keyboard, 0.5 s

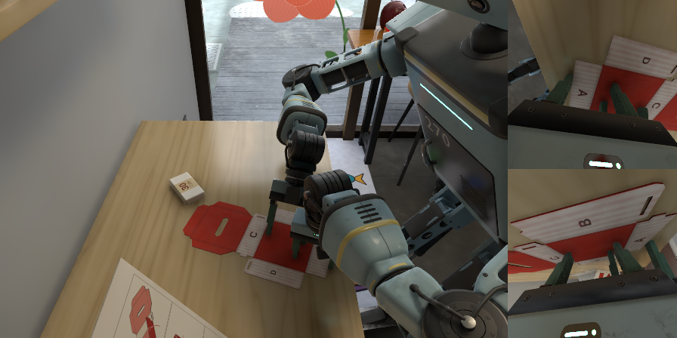R 67 686 558, -23 75 -62, 94 0 -34, 74. L 123 689 495, -3 100 1, -94 -3 33, 69. Base. Camera 703, -1 65 76, 100 1 0

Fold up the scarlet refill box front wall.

R> x1 L> a3 r12 w1 x1
